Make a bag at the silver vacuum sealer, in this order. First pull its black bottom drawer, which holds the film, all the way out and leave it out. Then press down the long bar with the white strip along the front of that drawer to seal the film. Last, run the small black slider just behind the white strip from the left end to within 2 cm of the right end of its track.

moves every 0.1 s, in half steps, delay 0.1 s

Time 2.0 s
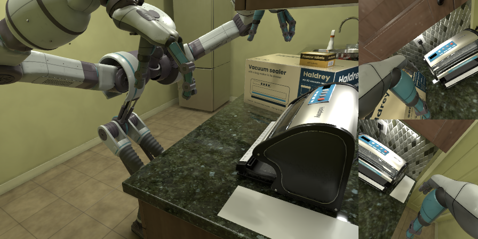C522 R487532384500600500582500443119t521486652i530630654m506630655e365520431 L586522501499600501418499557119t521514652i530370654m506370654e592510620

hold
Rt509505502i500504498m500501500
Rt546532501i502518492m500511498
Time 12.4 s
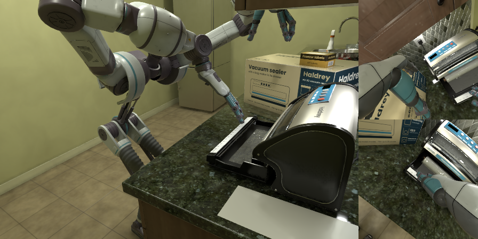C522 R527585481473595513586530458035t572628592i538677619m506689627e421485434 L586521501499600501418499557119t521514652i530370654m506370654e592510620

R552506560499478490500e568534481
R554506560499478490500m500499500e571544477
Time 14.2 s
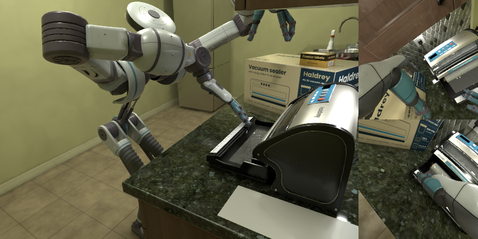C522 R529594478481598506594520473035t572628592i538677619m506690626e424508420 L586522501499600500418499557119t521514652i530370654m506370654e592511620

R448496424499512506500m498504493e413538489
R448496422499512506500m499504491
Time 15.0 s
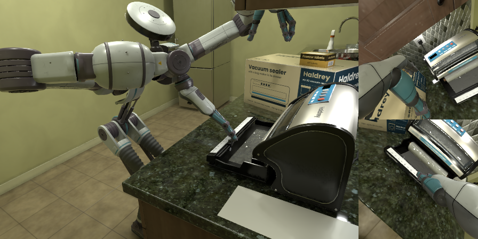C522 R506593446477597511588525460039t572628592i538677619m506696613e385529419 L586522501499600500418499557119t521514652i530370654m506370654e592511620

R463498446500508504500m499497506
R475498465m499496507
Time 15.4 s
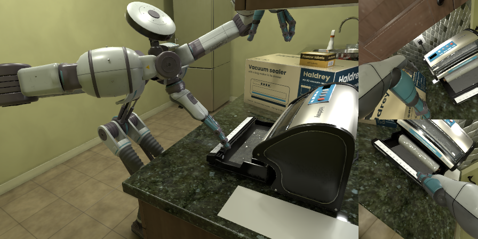C522 R501592439477597512587526457038t572628592i538677619m506696615e379536419 L586522501499600500418499557119t521514652i530370654m506370654e592511620

R498502498m500494509
hold
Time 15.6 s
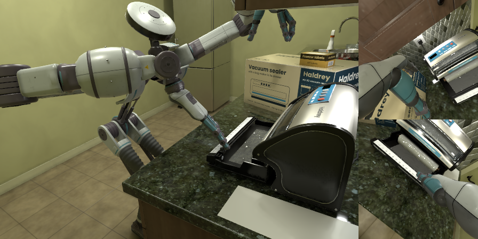C522 R501592438477597512586526457038t572628592i538677619m506695617e378537420 L586522501499600500418499557119t521514652i530370654m506370654e592510620

Rm500494508
Rm500494508
R501498508m500493509
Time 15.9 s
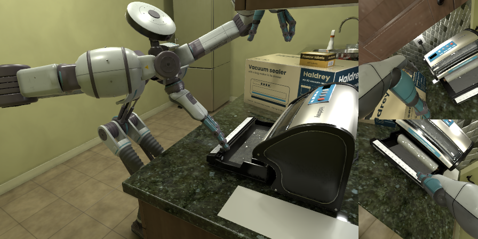C522 R501592438477597512586526457038t572628592i538677619m506695618e378537420 L586522501499600501418499557119t521514652i530370654m506370654e592511620

R505490515m499493510
R503468524m500492510
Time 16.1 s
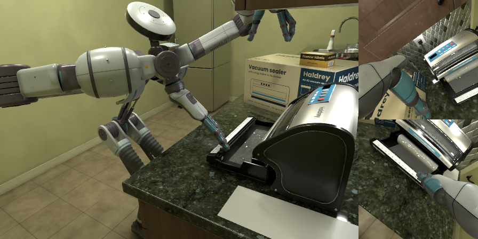C522 R501592438477597512586526456038t572628592i538677619m506695619e378536420 L586522501499600501418499557119t521514652i530370654m506370654e592511620

R497440530m499492510
R488418537m500498502
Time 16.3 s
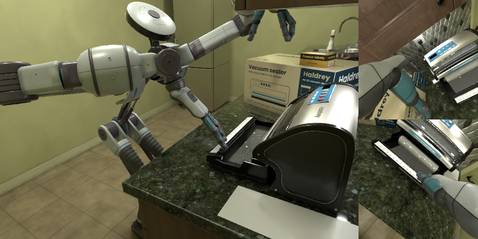C522 R501590440477596512586526456035t572628592i538677619m506689627e379534420 L586522501499600501418499557119t521514652i530370654m506370654e592511620

R477408544m500502497
R474416541m501504495
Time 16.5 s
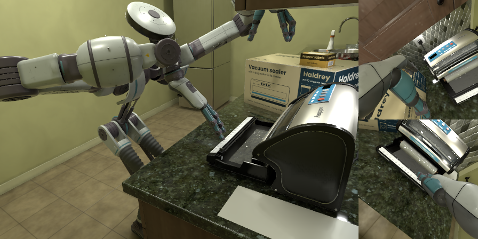C522 R500582444477596512586526456033t572628592i538677619m506685631e379531420 L586522501499600501418499557119t521514652i530370654m506370654e592510620

R474432534e495484508
R484458520e500490504
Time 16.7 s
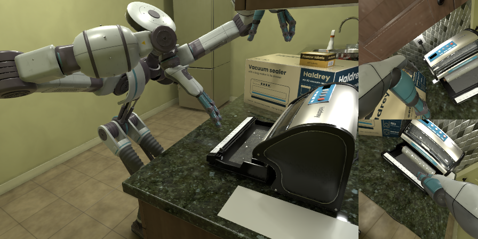C522 R497571449477597512586526456035t572628592i538677619m506689627e378528422 L586521501499600500418499557119t521514652i530370654m506370654e592510620

R493482509e502494502
Re504498500
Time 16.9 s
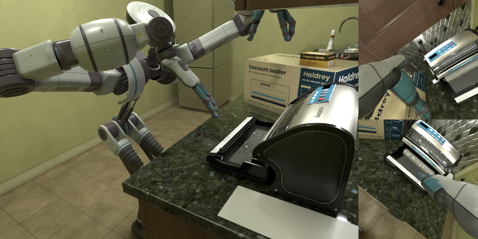C522 R496568451477597512586526456035t572628592i538677619m507689626e377528422 L586521501499600500418499557119t521514652i530370654m506370654e592510620

hold
hold
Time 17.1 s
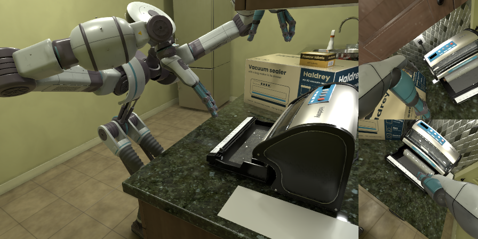C522 R495568451476596512586526456035t572628592i538677619m507689626e377528422 L586522501499600501418499557119t521514652i530370654m506370654e592511620

hold
hold
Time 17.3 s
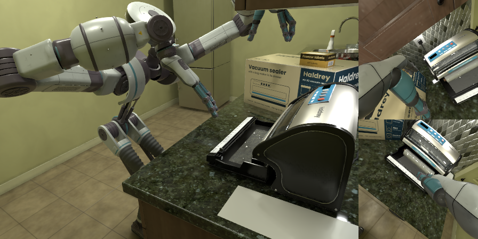C522 R496568451476596512586527456035t572628592i538677619m507689626e378528422 L586522501499600501418499557119t521514652i530370654m506370654e592511620

hold
hold
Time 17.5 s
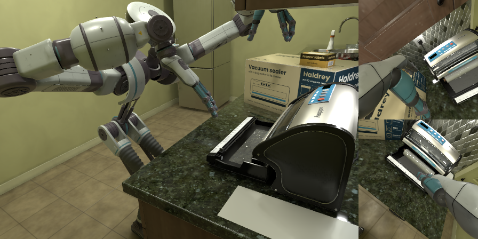C522 R495568451476596512586527456035t572628592i538677619m507689626e378528422 L586522501499600501418499557119t521514652i530370654m506370654e592511620

hold
hold
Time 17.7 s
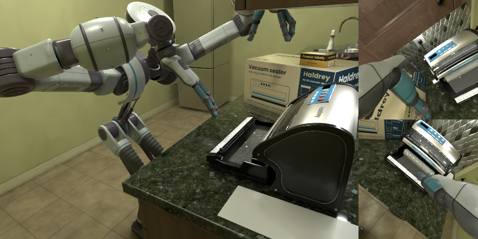C522 R496568451476596512586527456035t572628592i538677619m507689626e378528422 L586522501499600501418499557119t521514652i530370654m506370654e592511620

hold
hold
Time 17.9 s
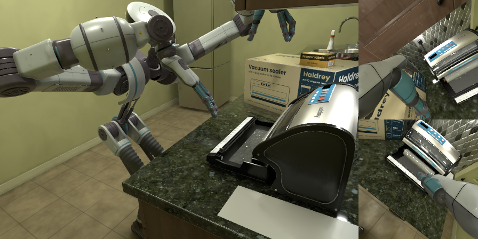C522 R495568451476596512586527456035t572628592i538677619m507689626e378528422 L586522501499600501418499557119t521514652i530370654m506370654e592511620

hold
hold
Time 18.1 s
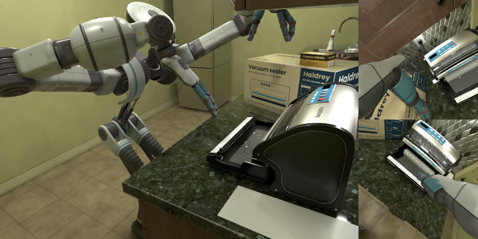C522 R495568451476596512586527456035t572628592i538677619m507689626e378528422 L586522501499600501418499557119t521514652i530370654m506370654e592511620

done
